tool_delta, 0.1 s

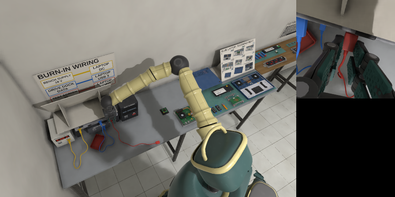R -224 1192 727, -2 100 5, 90 0 44, 19. Base. Camera 1325, 2 79 62, 100 -3 0

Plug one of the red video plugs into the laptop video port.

R511500500500501500482 B500500500
